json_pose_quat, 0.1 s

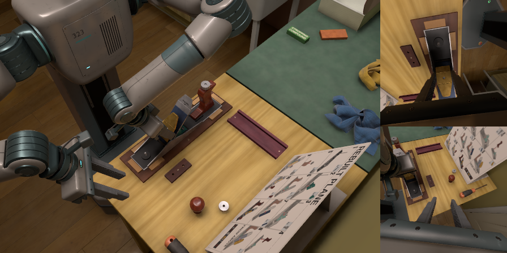R 531 -246 194, 25 44 -86, 87 -50 0, 46. L 422 -17 76, 0 44 -90, -100 1 0, 47. Base. Camera 906 -346 959, -41 37 -83, 70 71 -3
{"right": {"position": [0.531, -0.246, 0.194], "rotation": [0.131, -0.835, -0.484, -0.225], "gripper": 0.046}, "left": {"position": [0.422, -0.017, 0.076], "rotation": [0.161, -0.685, 0.692, 0.160], "gripper": 0.047}, "base": [0.000, 0.000, 0.000]}

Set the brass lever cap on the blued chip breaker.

{"left": {"position": [0.422, -0.012, 0.071], "rotation": [0.161, -0.685, 0.692, 0.161], "gripper": 0.037}}
